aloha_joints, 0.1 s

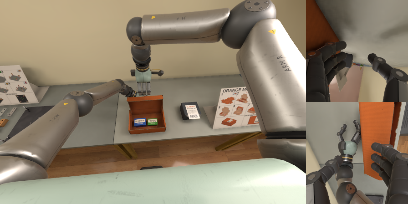R joints 107 7 -105 86 -77 11 -10, 563 6 297, 10 0 -99, -99 3 -10, 55, tips 0 -37 145, 23 36 147, 0 36 147, -23 36 147. L joints 66 8 -105 35 -36 45 -47, 620 -26 47, -11 -74 -66, 99 -2 -14, 42, tips 0 31 145, 23 -29 146, 0 -29 146, -23 -29 147. Torso joints 925. Base. Head -5 54. Camera 129 -8 762, 58 -5 -81, -8 -100 0
[1.159, 0.148, -1.838, 0.616, -0.637, 0.784, -0.826, 0.33, 0.000, 0.031, 0.145, 0.023, -0.029, 0.146, 0.000, -0.029, 0.146, -0.023, -0.029, 0.147, 1.860, 0.125, -1.840, 1.493, -1.336, 0.198, -0.178, 0.44, 0.000, -0.037, 0.145, 0.023, 0.036, 0.147, 0.000, 0.036, 0.147, -0.023, 0.036, 0.147, 0.925, 0.000, 0.000, 0.000, -0.080, 0.948]

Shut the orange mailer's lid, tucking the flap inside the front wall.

[1.159, 0.148, -1.838, 0.615, -0.637, 0.785, -0.826, 0.33, 0.000, 0.031, 0.145, 0.023, -0.029, 0.146, 0.000, -0.029, 0.146, -0.023, -0.029, 0.147, 1.859, 0.123, -1.840, 1.491, -1.335, 0.196, -0.179, 0.44, 0.000, -0.038, 0.145, 0.023, 0.036, 0.147, 0.000, 0.036, 0.147, -0.023, 0.037, 0.147, 0.925, 0.000, 0.000, 0.000, -0.081, 0.948]
